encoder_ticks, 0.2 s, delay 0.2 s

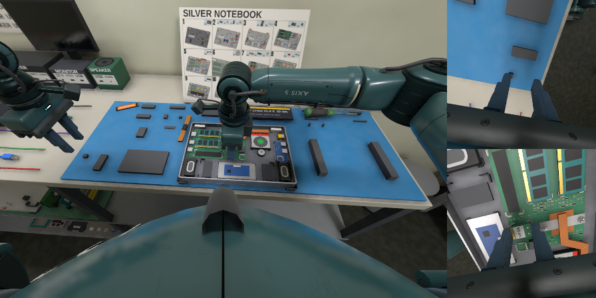R joints 86 20 -93 100 -95 87 -5, 416 -23 40, 1 0 -100, 100 -7 1, 29. L joints 111 76 -111 111 -85 88 -60, 398 373 100, 0 -1 -100, -100 7 0, 32. Torso joints 367. Base. Head 0 52. Camera 105 0 438, 62 0 -78, 0 -100 0
3022,2272,991,3189,964,3032,1988,29,3312,2916,785,3313,1079,3045,1361,32,367,0,0,2048,2047,2634

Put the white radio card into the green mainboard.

3020,2272,989,3189,962,3031,1989,44,3312,2916,785,3313,1079,3045,1361,32,367,0,0,2048,2047,2634
